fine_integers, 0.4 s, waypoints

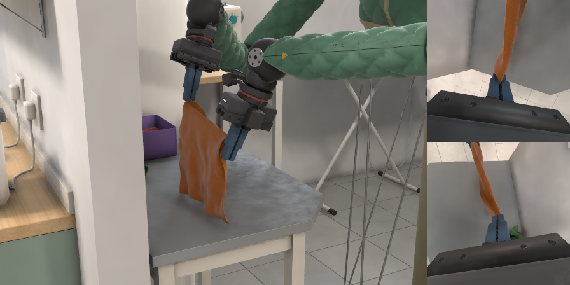R 701 85 244, 30 36 -88, 91 17 38, 2. L 668 288 163, 36 -11 -93, -92 -16 -34, 3. Base. Camera 1019 1442 560, -25 -92 -30, -96 27 -2
70118,8461,24407,18730,23887,7579,180,66779,28802,16253,-22224,19197,-5292,303,0,0,0

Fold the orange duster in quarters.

67405,8460,22878,18726,23882,7581,79,64025,28821,14689,-22225,19197,-5301,520,3,2,-1
